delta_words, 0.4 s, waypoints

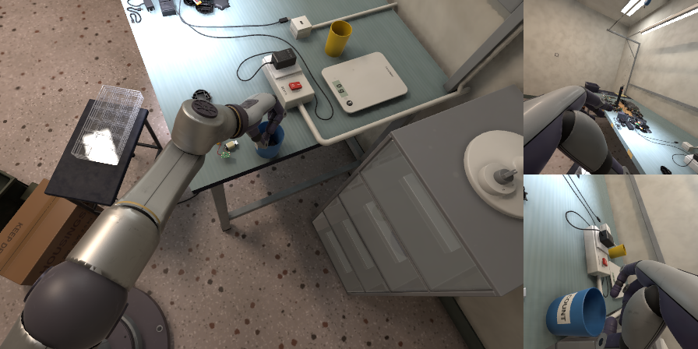R 66 610 364, 54 84 -7, 36 -15 92, 11, tips 17 28 113, 25 75 115, 5 36 98, -11 30 88. L -466 403 208, 66 52 54, 44 33 -84, 106, tips 17 12 136, 28 -115 137, 6 -116 138, -18 -116 134. Camera 1456, 6 92 38, 100 -6 0

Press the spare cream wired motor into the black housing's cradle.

R left 13 up 1 away 1 tipaway 2 cw 4 tipleft 3 close 1t500500500i499500500m500500499r500500500 L right 0
